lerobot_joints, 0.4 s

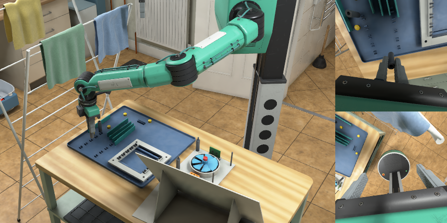R joints 108 25 -86 105 -71 97 -98, 500 -40 1297, 0 0 -100, 0 -100 0, 110. L joints 83 45 -100 62 92 -74 -135, 719 428 991, 1 1 -100, -45 90 0, 15. Torso joints 781. Base. Camera 503 1781 2018, -5 -82 -58, -100 6 1
{"right_j1.pos": 108.3, "right_j2.pos": 24.9, "right_j3.pos": -86.2, "right_j4.pos": 105.0, "right_j5.pos": -71.0, "right_j6.pos": 96.6, "right_j7.pos": -98.2, "right_grip.pos": 100, "left_j1.pos": 83.0, "left_j2.pos": 44.6, "left_j3.pos": -99.8, "left_j4.pos": 62.3, "left_j5.pos": 91.8, "left_j6.pos": -74.2, "left_j7.pos": -135.5, "left_grip.pos": 13, "t1.pos": 780.8, "forward.pos": 0.0, "left.pos": 0.0, "turn_left.pos": 0.0}

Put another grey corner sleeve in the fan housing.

{"right_j1.pos": 108.2, "right_j2.pos": 24.9, "right_j3.pos": -86.3, "right_j4.pos": 105.0, "right_j5.pos": -71.1, "right_j6.pos": 96.5, "right_j7.pos": -98.3, "right_grip.pos": 100, "left_j1.pos": 84.6, "left_j2.pos": 58.8, "left_j3.pos": -101.6, "left_j4.pos": 80.5, "left_j5.pos": 89.7, "left_j6.pos": -73.4, "left_j7.pos": -129.6, "left_grip.pos": 7, "t1.pos": 781.5, "forward.pos": 0.1, "left.pos": 0.0, "turn_left.pos": 0.0}
